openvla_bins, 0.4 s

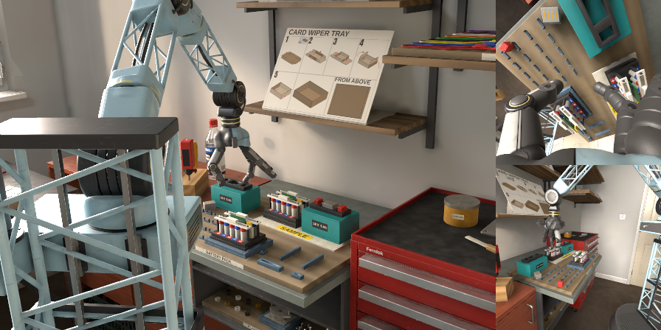R -45 45 1864, 5 95 30, 98 -10 17, 55, tips 0 -40 176, 30 125 157, 0 38 178, -30 123 159. Base. Camera 1633, -4 -95 -31

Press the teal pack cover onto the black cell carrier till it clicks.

128 119 200 125 43 101 93 128 128 128 128 128 128 128 128 128 128 128 128 128 128 128
